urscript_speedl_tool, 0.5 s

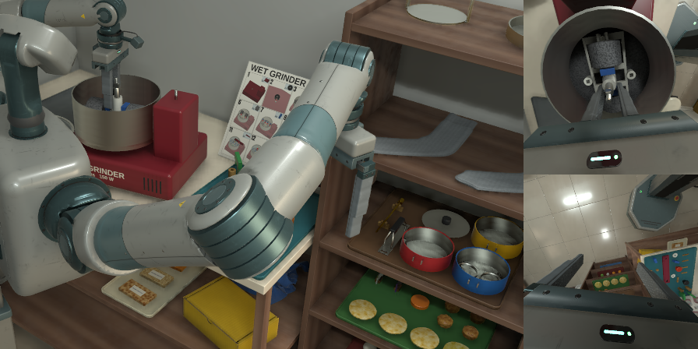R 153 626 900, 0 100 0, -60 0 80, 128. L -364 807 1623, -4 100 1, -25 0 -97, 30. Base. Camera 1012, 4 53 85, 100 -7 0

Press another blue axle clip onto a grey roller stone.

speedl(in_tool([0.001, -0.002, 0.000, 0.00, 0.00, 0.00]), a=5) # right
rq_move(0) # right
speedl(in_tool([0.002, 0.001, 0.035, 0.00, 0.00, 0.00]), a=5) # left
rq_move(222) # left
set_base([0.000, 0.000, 0.000])
